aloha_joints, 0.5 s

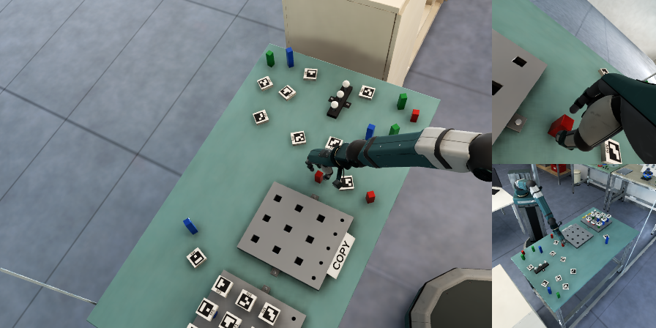R joints -32 65 72 6 7, 652 389 57, -4 7 -100, 90 44 0, 21, tips 15 22 124, 15 72 125, 6 44 74. Torso joints 755. Base. Camera 120 678 1322, 47 -7 -88, -40 -90 -15
[-0.554, 1.136, 1.256, 0.102, 0.128, 0.22, 0.015, 0.022, 0.124, 0.015, 0.072, 0.125, 0.006, 0.044, 0.074, 0.755, 0.000, 0.000, 0.000]

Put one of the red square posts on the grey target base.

[-0.554, 1.159, 1.243, 0.089, 0.128, 0.10, 0.015, 0.030, 0.125, 0.015, 0.063, 0.125, 0.006, 0.044, 0.075, 0.755, 0.000, 0.000, 0.000]
